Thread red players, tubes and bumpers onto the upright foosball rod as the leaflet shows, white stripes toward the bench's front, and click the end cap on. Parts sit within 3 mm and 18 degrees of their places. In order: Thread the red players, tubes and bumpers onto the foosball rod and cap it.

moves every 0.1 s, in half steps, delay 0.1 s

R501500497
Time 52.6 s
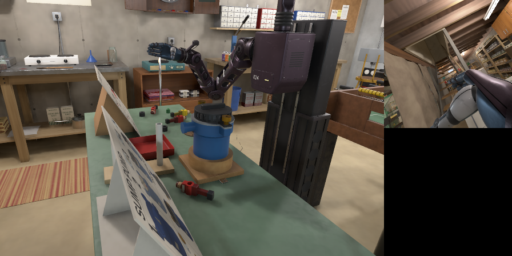C522 R469520509475510404411458518081t513490603i518589604m503590605r489590602l476588586e534574581

hold
Ri501500500r500491501l500498501
Rm501500500r500464495l502480506
Ri502500500m502500500r502446473l505455497
Rr502455456l506448474
Rl504465460
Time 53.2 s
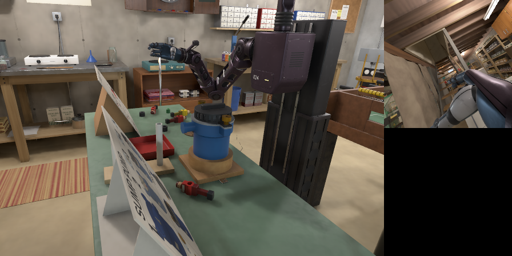C522 R469520509475510404411458518081t513490603i519589604m504590605r489556597l478568591e534574581

hold
Rl500499486
Rt500501500i500499500m500499500r500500495l500501495
R497504503502500499500t500512501i500492501m500488500
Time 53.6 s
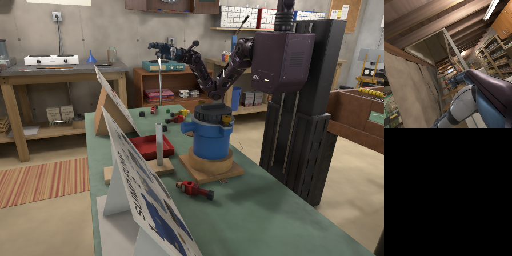C522 R469520509475510404411458518081t513489603i520589604m505590605r491533559l482532552e534574581

R490514513505500496500
R480536525513502488500t500508501i500493501m500495500
R473562535519502482500t500501500m500500499
R472584537523500478500t500508501i500495501m500496500
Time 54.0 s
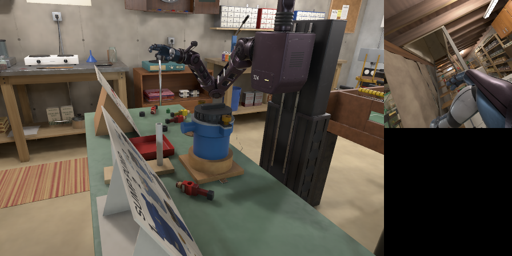C522 R467523512475514404410460517067t513500604i520581605m505579605r491533555l482533550e535572585

R478592537527500476500t500501500i500499500m500499500
R487594533531500475500t500510500i500497500m500496500r500501499l501500499
R497594531533498474500t500498499i500502499m500499500r500501500l501500500
R506598530533496474500t500497499i500500499m500499500
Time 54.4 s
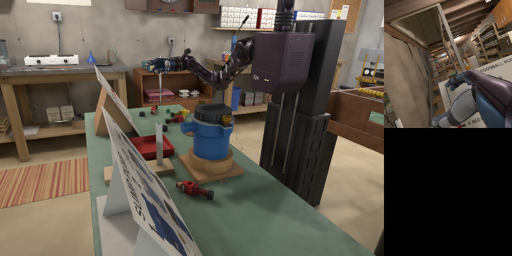C522 R463542520479535409405473511061t513504605i520578606m505578605r491533555l482533550e541564595

R512604530531496475500r500500501
R516606530528494478500t500497500i500499500m500501500
R518606529524494480500
R518608529521494483500
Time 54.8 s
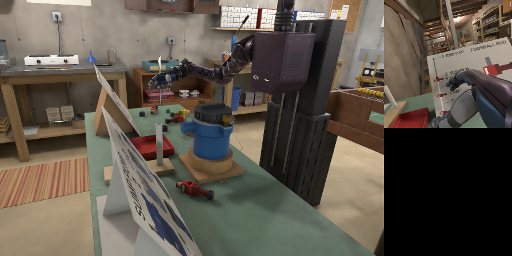C522 R465563527490556418401487504063t513502604i520578605m505577605r492534556l482533550e545557601

R516608528518496486500
R513602523515496490500e507494506
R510588515512496491500
R507570506509498494500
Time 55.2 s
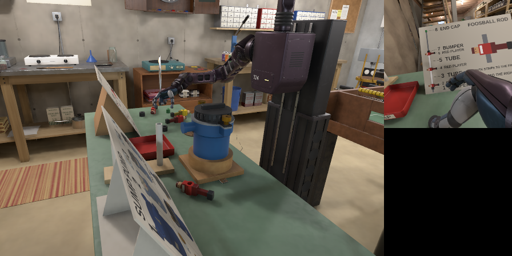C522 R468585533499566425400497499064t513501604i520577605m505578605r492534556l482533550e548556603

R503548497
R501528493502500499500
hold
hold
